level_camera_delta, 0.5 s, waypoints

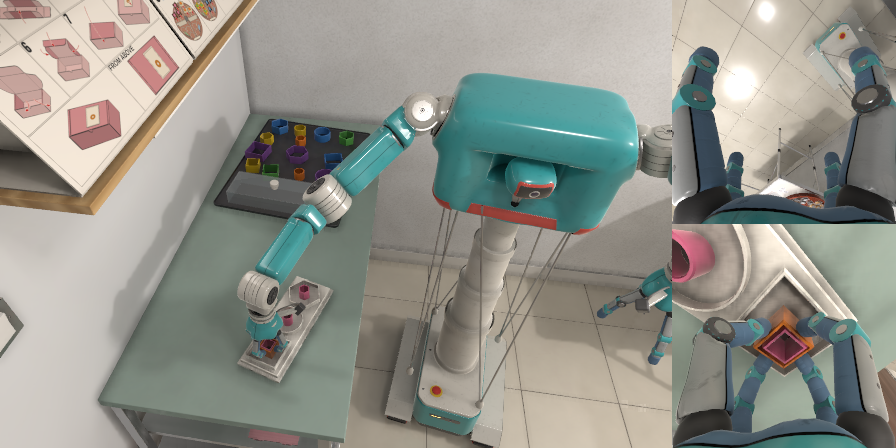R -158 1024 632, 0 100 -1, -43 0 -91, 33, tips 0 -24 122, 23 0 122, 0 22 122, -23 0 122. L 559 706 482, 0 100 0, -96 0 29, 126, tips 0 73 123, 73 0 123, 0 -73 123, -73 0 123. Base. Camera 1929, 1 69 72, 100 -1 0

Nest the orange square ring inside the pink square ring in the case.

R501482501500500500511t500495500i505500500m500505500r494500500 L500500500
